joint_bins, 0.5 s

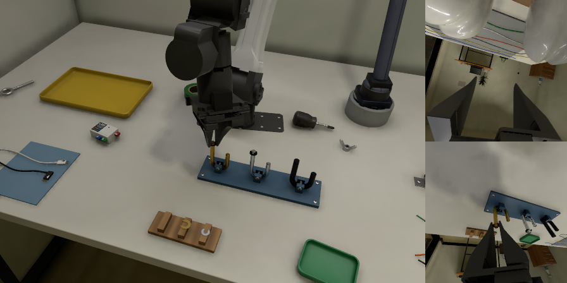R joints -20 -29 135 58 78 -39, 229 -350 77, 31 12 -94, -35 94 0, 13. L joints -9 -39 151 7 73 -5, 353 304 119, 87 -14 -47, 13 99 -6, 75. Camera 710 -309 503, -75 -6 -66, -10 99 2

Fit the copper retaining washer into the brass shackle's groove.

125 129 128 128 128 128 94 128 128 128 128 128 128 255
